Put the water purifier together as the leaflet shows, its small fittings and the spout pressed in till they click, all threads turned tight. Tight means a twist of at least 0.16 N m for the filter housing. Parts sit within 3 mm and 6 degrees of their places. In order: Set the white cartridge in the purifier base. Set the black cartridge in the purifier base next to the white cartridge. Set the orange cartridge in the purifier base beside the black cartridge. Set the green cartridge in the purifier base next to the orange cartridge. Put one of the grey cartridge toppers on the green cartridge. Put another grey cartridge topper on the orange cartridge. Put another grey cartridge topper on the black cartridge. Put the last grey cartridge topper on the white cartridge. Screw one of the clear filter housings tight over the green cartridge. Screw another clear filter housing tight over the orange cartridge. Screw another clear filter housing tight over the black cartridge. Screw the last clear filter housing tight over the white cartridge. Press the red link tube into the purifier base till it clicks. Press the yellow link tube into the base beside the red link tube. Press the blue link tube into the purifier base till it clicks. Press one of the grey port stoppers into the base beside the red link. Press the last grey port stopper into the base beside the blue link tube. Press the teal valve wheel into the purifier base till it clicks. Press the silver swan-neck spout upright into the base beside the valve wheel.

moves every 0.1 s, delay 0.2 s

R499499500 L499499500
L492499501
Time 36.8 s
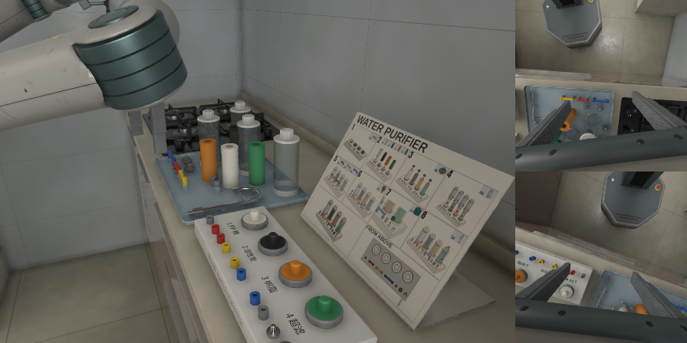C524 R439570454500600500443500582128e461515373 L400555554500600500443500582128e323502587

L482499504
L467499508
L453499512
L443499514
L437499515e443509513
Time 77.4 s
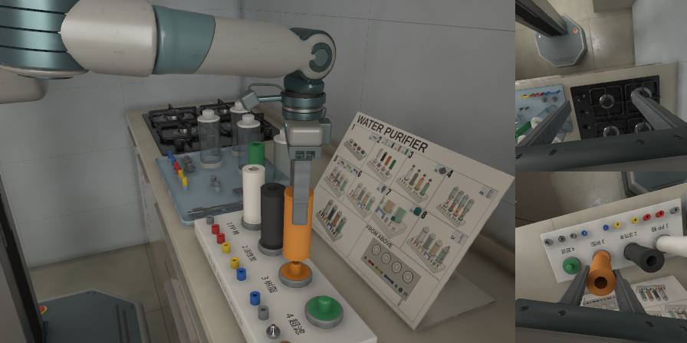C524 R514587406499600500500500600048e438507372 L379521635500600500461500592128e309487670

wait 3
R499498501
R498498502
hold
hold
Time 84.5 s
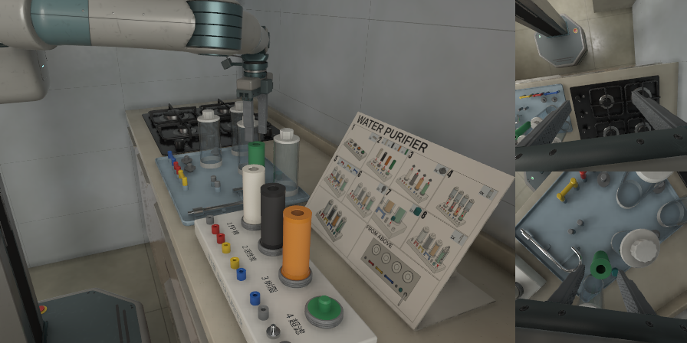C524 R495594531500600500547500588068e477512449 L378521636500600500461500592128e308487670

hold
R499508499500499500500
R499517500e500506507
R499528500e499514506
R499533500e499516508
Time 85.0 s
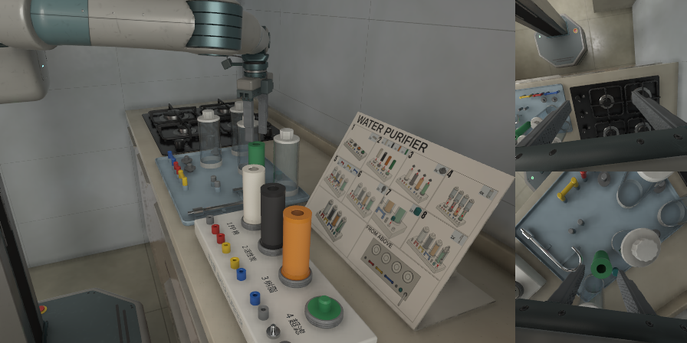C524 R495595531500600500547500588068e476512449 L378521636500600500461500592128e308487670

R499533498e498520505
R500529499500500500500e498517505
R499522498
R499515499
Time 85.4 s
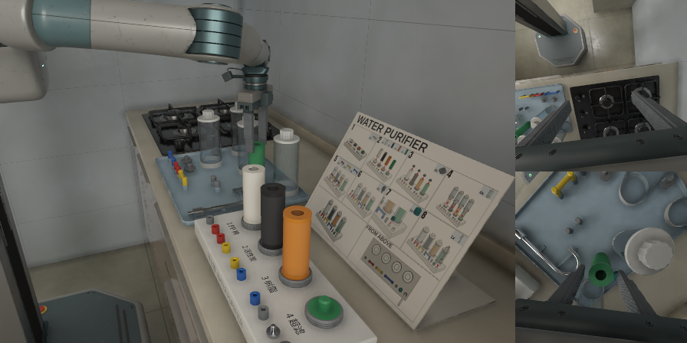C524 R495605531500600500546500589068e476517451 L378521636500600500461500592128e308487670

R499508499
hold
hold
R500500499500500500474
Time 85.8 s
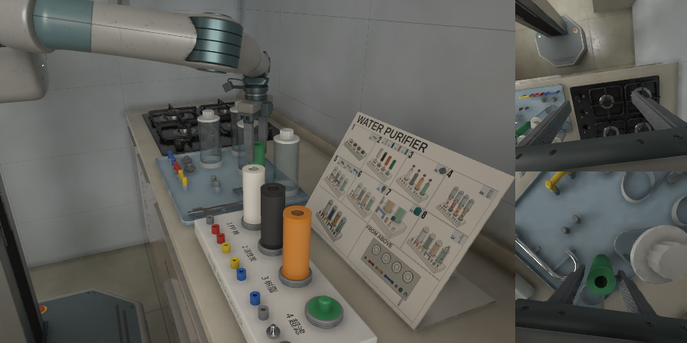C524 R495610531500600500546500589068e476520451 L378521636500600500461500592128e308487670

hold
hold
hold
hold
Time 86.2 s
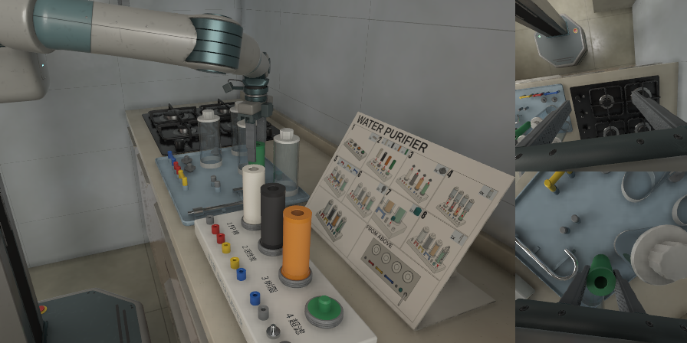C524 R495610531500600500546500589048e476520452 L378521636500600500461500592128e308487670

hold
R499488498
R499475497
R500458493
R499447486
R499445471
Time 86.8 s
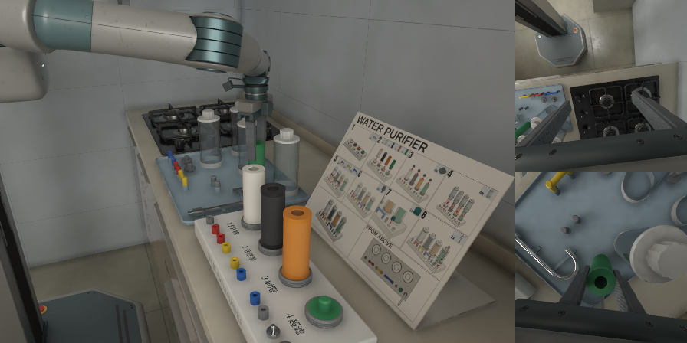C524 R495606531500600500546500589048e476517450 L378521636500600500461500592128e308487670

R499449457
R499455444500499501500
R500458438500498500500
R500461435
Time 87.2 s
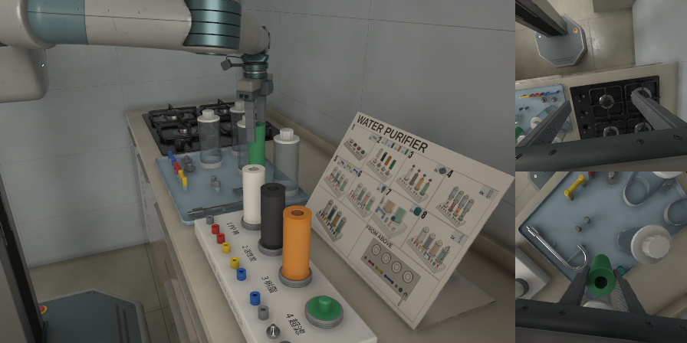C524 R495588520500600500546500589048e475508438 L378521636500600500461500592128e308487670

R500462434500498500500e483478442
R501463434
R501462434500498501500
R502463434
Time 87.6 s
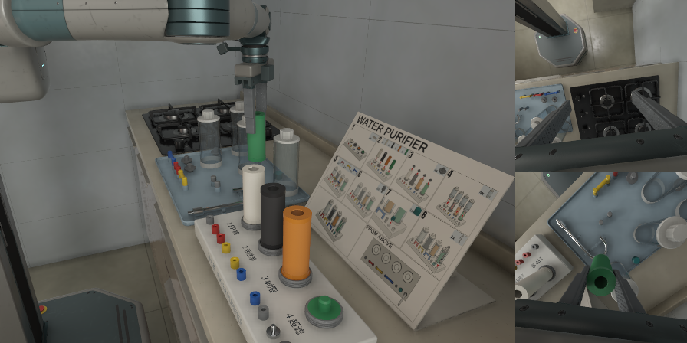C524 R496578502501600501544499590048e470501418 L378521636500600500461500592128e308487670

R503463434499498501500
R505466432499498500500
R506469432499498500500
R508477430499498500500
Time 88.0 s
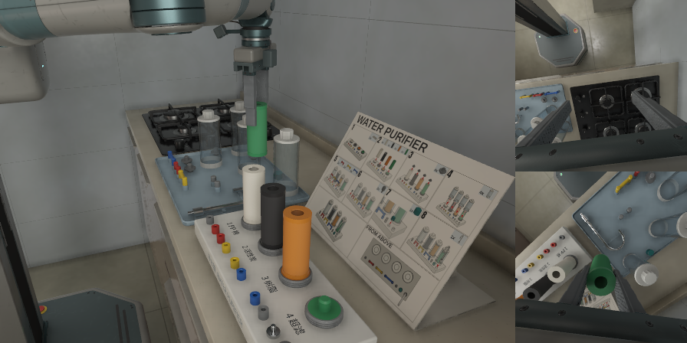C524 R497566482500600501542500591048e462497401 L378521635500600500461500592128e308487670

R510484428500498500500e469499458
R512491427500498500500e469500461
R514495426500498500500
R515496426499498500500
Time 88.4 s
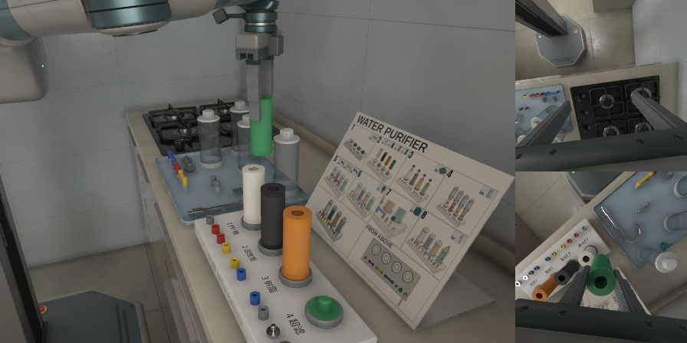C524 R500559457500600501540500592048e452497386 L378521635500600500461500592128e308487670

R517498426499498500500
R519497428499498500500
R520498428
R522497429499498499500
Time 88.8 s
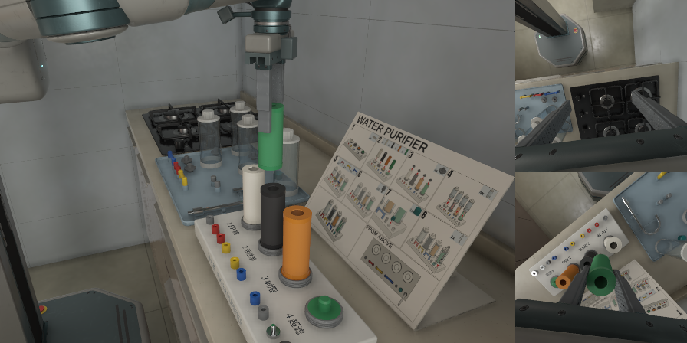C524 R505558436499600501538500592048e443498376 L378521635500600500461500592128e308487670

R523498429500498499500
R524498430500498499500
R524501430499498500500e497498498
R524509435499498499500
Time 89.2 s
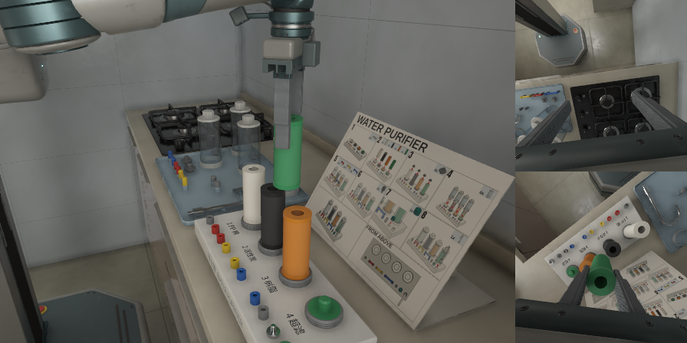C524 R513558411499600501536499593048e438500372 L378521635500600500461500592128e308487670

R522520442499498499500
R519536452
R516549460
R513558470
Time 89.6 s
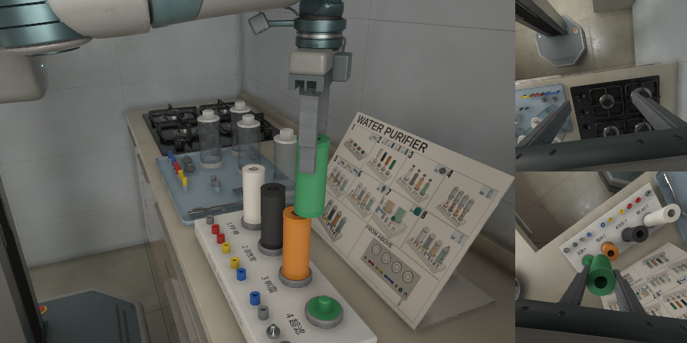C524 R520561393499600501534499594048e438501372 L378521635500600500461500592128e308487670

R509559478
R505552486
R502540492
R500524497
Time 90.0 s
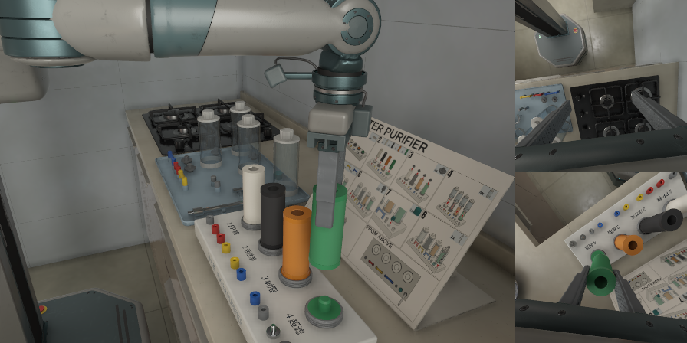C524 R524581383499600501534500594048e440505374 L379521635500600500461500592128e308487670

hold
hold
hold
hold
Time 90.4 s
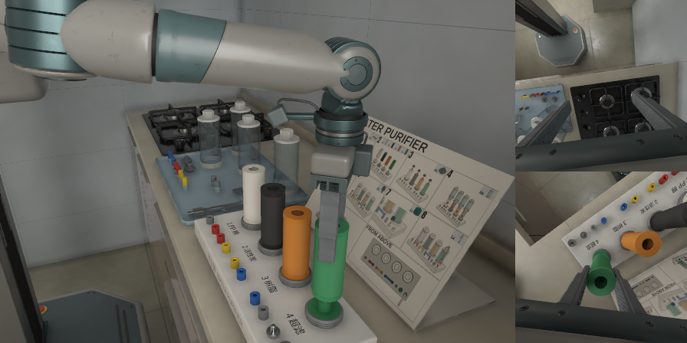C524 R525588382500600500534500594048e441507374 L379521635500600500461500592128e308487670

hold
hold
R499498501
R498498503
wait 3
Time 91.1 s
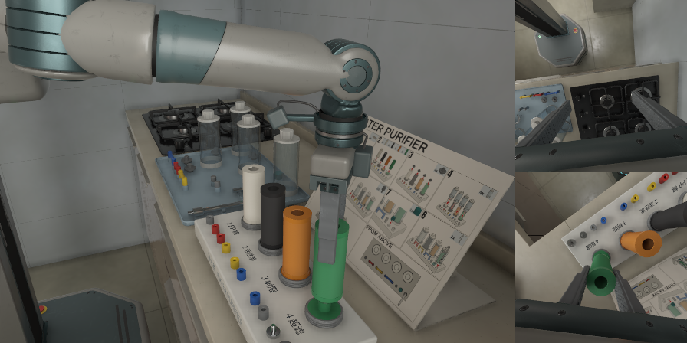C524 R525588382500600500534500594048e441507374 L379521635500600500461500592128e308487670

R499498500
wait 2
R498501500
R497504499
R497508499
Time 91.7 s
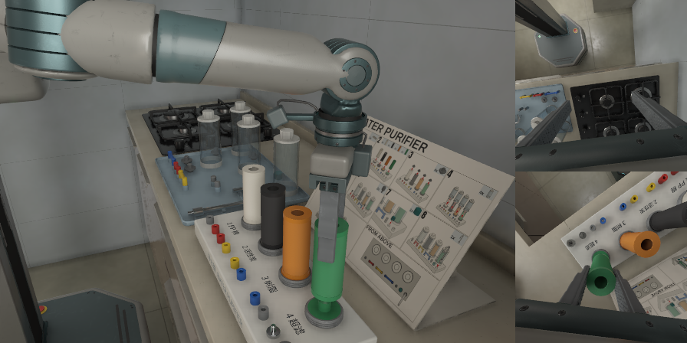C524 R525588382500600500534500594048e441507374 L379521635500600500461500592128e308487670

R497511499
R498513500
R499515500
R499514500
